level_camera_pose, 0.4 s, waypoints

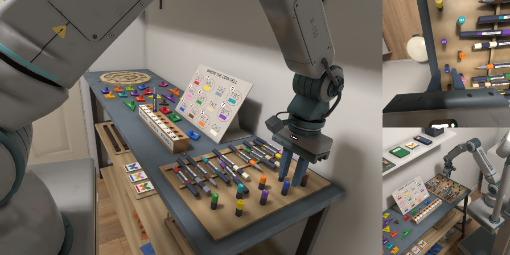R 251 329 457, 0 100 0, -49 1 87, 26. Base. Camera 391, 3 43 90, 100 -7 0
R563582364500600500451501587026 B500500500

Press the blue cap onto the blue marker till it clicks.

R563589365500600501451499587026
